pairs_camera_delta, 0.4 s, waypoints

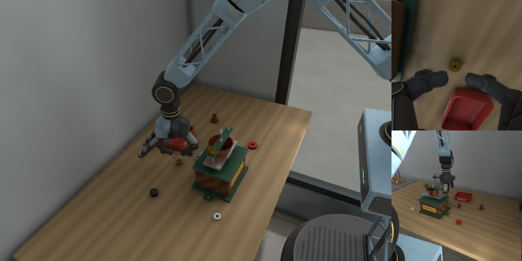R -68 85 1036, 6 77 63, -99 -5 16, 26, tips 0 -26 158, 30 125 157, 0 23 160, -30 124 157. Camera 767, -6 -77 -63

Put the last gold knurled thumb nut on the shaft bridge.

position x=+5 y=+29 z=+21 rotation rx=+0.0 ry=+0.0 rz=+0.2 thumb thumb_x=+0 thumb_y=+0 thumb_z=+0 index index_x=+0 index_y=+0 index_z=+0 middle middle_x=+0 middle_y=+0 middle_z=+0 ring ring_x=+0 ring_y=+0 ring_z=+0
